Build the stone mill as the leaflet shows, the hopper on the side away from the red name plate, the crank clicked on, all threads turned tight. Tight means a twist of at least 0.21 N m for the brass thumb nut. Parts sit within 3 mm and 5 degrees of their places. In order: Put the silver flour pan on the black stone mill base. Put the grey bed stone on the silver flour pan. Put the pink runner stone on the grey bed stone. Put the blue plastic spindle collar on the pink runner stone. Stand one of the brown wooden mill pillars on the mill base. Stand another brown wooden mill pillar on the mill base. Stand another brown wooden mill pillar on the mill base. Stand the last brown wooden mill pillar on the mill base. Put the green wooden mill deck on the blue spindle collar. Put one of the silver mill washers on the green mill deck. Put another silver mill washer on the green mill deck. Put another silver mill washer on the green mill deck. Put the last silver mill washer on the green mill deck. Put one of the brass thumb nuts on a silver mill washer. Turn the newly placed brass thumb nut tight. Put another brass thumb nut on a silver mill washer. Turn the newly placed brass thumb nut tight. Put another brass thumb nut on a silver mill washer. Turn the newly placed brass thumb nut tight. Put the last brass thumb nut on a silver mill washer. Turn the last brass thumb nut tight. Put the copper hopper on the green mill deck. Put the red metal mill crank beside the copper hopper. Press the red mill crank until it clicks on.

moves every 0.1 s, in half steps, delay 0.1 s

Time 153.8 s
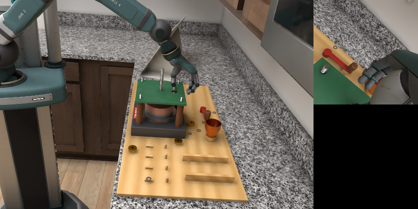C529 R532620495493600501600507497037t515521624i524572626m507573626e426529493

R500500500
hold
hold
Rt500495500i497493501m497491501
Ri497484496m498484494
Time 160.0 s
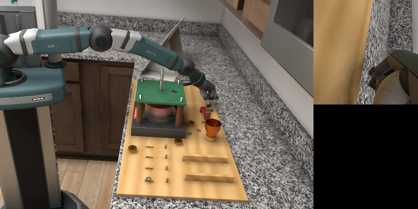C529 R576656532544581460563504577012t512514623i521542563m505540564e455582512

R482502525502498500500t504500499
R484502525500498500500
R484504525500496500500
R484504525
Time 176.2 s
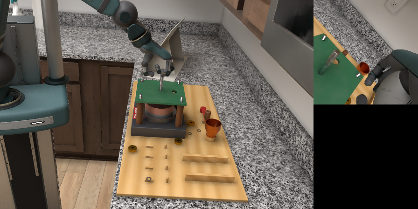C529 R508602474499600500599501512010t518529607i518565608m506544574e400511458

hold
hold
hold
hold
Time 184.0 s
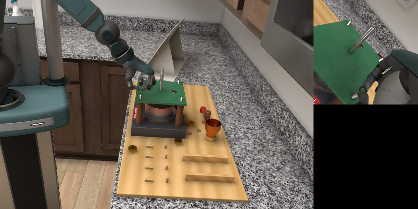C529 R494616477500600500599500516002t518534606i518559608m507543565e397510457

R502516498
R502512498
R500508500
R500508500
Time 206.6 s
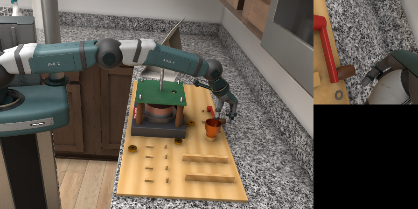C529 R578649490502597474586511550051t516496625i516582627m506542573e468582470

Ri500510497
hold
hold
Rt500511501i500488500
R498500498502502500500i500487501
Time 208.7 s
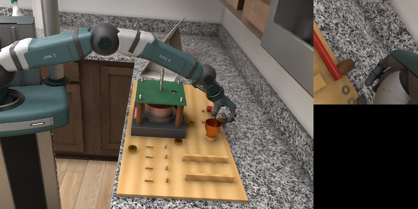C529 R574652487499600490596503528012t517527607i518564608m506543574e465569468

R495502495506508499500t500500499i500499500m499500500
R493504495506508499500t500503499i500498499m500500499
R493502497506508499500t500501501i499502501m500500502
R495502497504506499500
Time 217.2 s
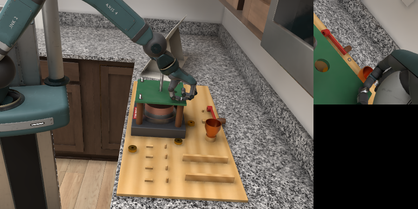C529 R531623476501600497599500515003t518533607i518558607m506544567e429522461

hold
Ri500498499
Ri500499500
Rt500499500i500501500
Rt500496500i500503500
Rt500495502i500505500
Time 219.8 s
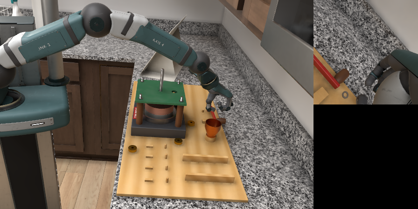C529 R569643491499600500599501517010t518529606i518564608m506543574e459556468

R500552500
R498532500
hold
R500504500
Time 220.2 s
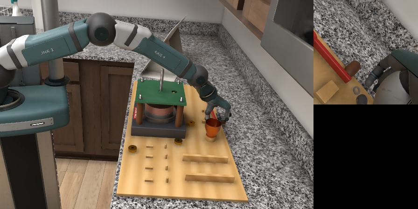C529 R569653491500600500599500517010t518529606i518564608m506543574e463562469

hold
hold
R504508499
R510518500
R516528502
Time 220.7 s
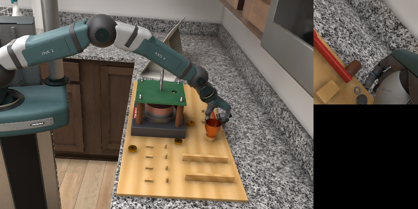C529 R570654491500600500599500517010t518529606i518564608m506543574e463563469

R516530502
R510526500
R502518500
hold
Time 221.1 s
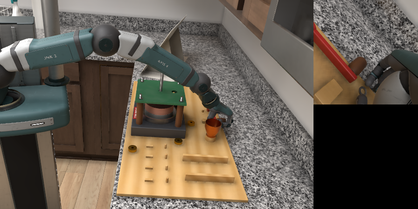C529 R573660491500600500599500517010t518529606i518564608m506543574e465571469

R498502500502502500500
hold
R500502500500500500500
Rt500505500i501496501
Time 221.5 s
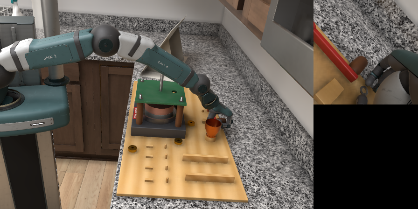C529 R573660491500600501599500516010t518529606i518564607m506543574e465571469

hold
Ri501495500
Ri500495500
Rt500501500i500495500
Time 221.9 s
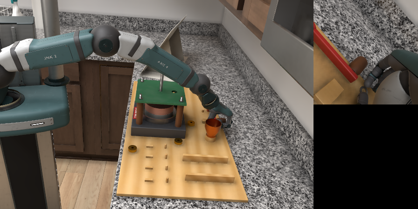C529 R573660491500600500599500516003t518534606i519560608m506543574e465571469

Rt500497500i499500500
Rt500500499i500499499m500500499
Rt500502498i500498498m500500497
Rt500504499i500496499
R500500500m500500497
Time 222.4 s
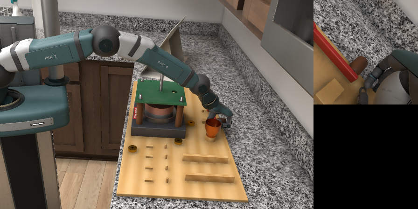C529 R573660491500600500599500516003t518533606i518559607m506543573e465571469

Rm500500497
Rm500500497
Ri501496498m500500497
R500500498
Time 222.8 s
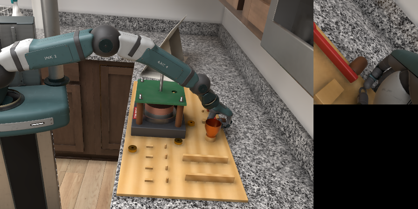C529 R573660491500600500599500516003t518533607i518558608m507543569e465571469

R500494498m500500497
R500486500
R500470500
R496452501t500504498m500501498
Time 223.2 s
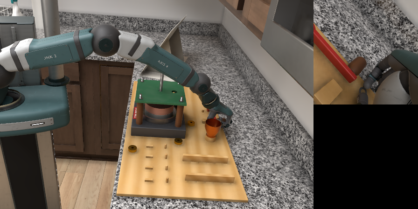C529 R573659491500600500599500516003t518533607i519558608m507544566e465570469

R489426506
R479406511500498500500
R463398520500496500500
R445406527500494500500
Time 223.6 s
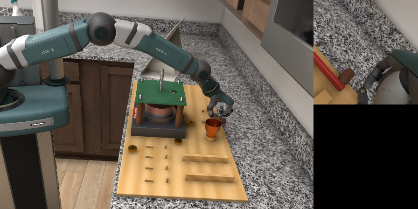C529 R571648492500600500599500517003t517533607i519558608m507544564e461560469

R431418535500492500500
R421428540498490502500
R416434545498490502500
R414438546500490502500
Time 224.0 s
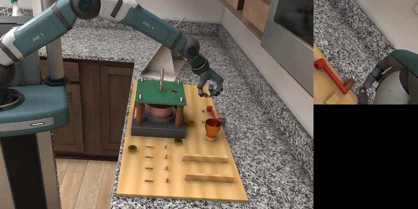C529 R559629498501600500598499521003t517533607i519558608m507544564e450542470

R412440546500488502500
R416448545500488502500
R425470542500490502500
R440492533500492502500
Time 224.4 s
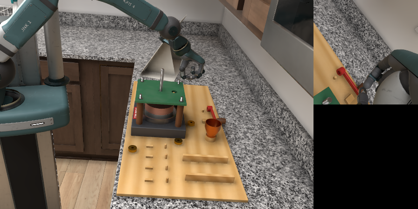C529 R540615508501600500595499530003t517533607i519558608m507544564e435528471

R463510522500494502500
R483516511
R497514505
hold
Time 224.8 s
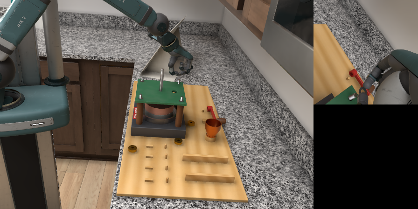C529 R531615512500600500594500534003t517533607i519558608m507544564e430525472

hold
hold
R498506500
R498512500
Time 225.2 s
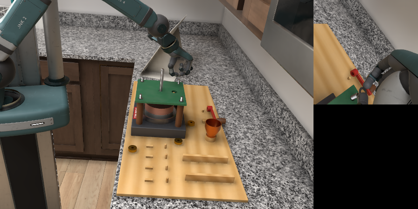C529 R531616513500600500594500534003t517533607i519558608m507544564e430525472

R500512500
R500510498
R500508498
R500508500
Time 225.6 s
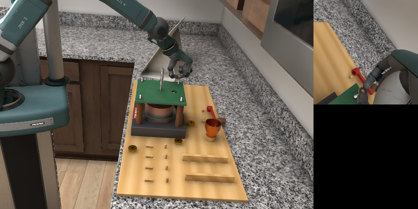C529 R531619513500600500594500534003t517533607i519558608m507544564e431525472

R500506502500498498500
hold
R498500500500500500500
R498500498
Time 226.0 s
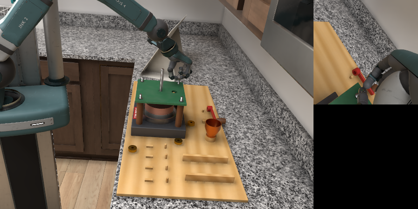C529 R531620513500600500594500535003t517533607i519558608m507544564e432526473

hold
R499500496
R502500498
R502502500
Rt501504498i500497499
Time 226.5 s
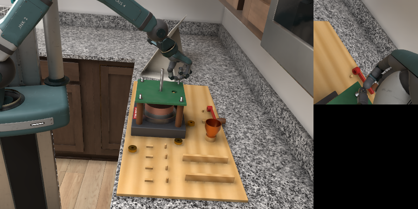C529 R531620512500600500594500534003t517533607i519558608m507544564e432526472

R498504502
hold
hold
hold
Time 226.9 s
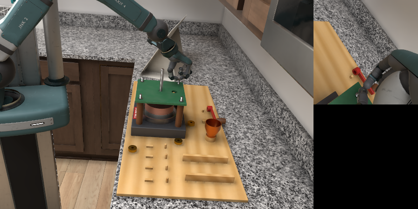C529 R531620513500600500594500534003t518533607i518558608m507544564e432526473

R500498500
R500492498
R500488498
R500488500
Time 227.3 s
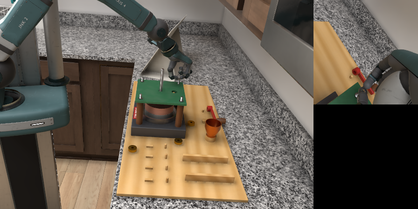C529 R531619513500600500594500534003t518533607i518558608m507544564e432526472

hold
hold
hold
R498502498
R498504498
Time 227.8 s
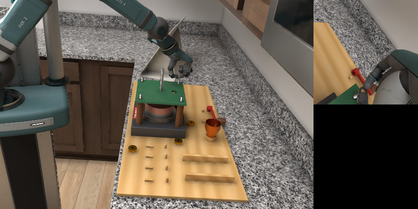C529 R531618513500600500594500534003t518533607i518558608m507544564e431525472

R500506498
R500506500
R500506502
hold
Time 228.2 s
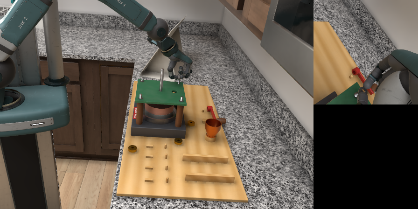C529 R531619512500600500594500534003t518533607i518558608m507544564e431526472

hold
R498500500
R496500499
R497500496
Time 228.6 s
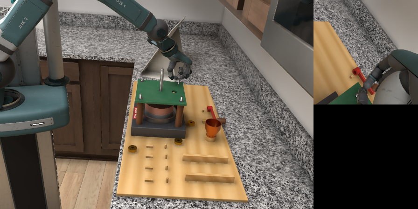C529 R531620513500600500594500534003t518533607i518558608m507544564e432526473

R499500496
R501500496
R502500498
R504500499
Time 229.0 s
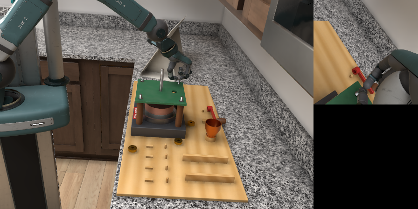C529 R531620512500600500594500534003t518533607i518558608m507544564e431525472

R502500502
R503502504
R498502502
R496504501
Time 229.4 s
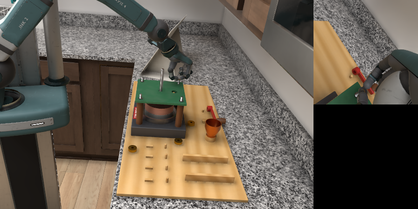C529 R531620512500600500594500534003t518533607i518558608m507544564e432526472

hold
hold
hold
R498494500
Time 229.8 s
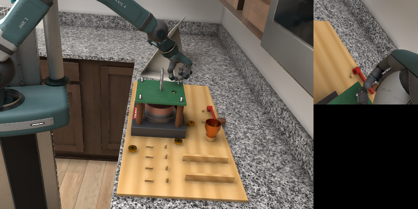C529 R531620512500600500594500534003t518533607i518559608m507544564e432526473

R498490500
R498486500
R500488498
hold
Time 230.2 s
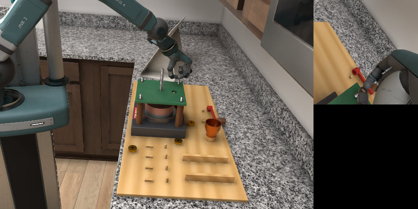C529 R531618513500600500594500534003t518533607i518559608m507544564e431525472

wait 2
R500500500
R500504502
R500506502
R500508500
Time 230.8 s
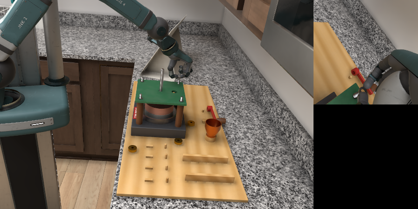C529 R531618512500600500594500534003t518533607i518559608m507544564e431525472

R500506500
R500502502
Rt501503498i501496497
R498500500
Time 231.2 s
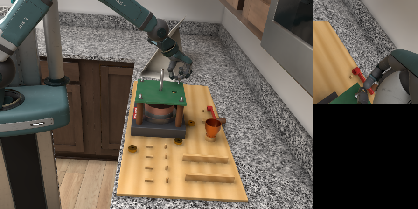C529 R531619513500600500594500534003t518533607i518559608m507544564e432526473

R496502499
R497500496500502500500
R499500496
R501500496t500502499m500500501
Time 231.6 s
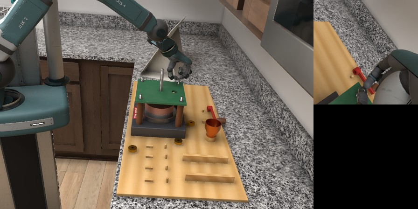C529 R531620513500600500594500534003t518533606i518558608m507544564e432526472

R504500497t499501499i500497499m500500502
R504500499m500500503
R502500502
R501500504
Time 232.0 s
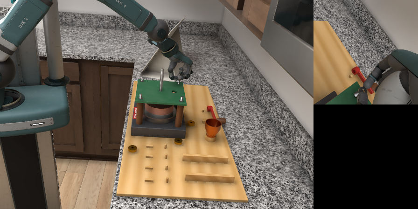C529 R531620512500600500594500534003t518533607i518558608m507544566e432526472

R498502502
R496504501500500500500
hold
hold
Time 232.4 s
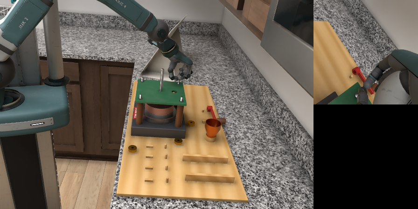C529 R531620512500600500594500534003t518533606i518558608m507544567e432526473

hold
R498506500
R498514500
R500516500
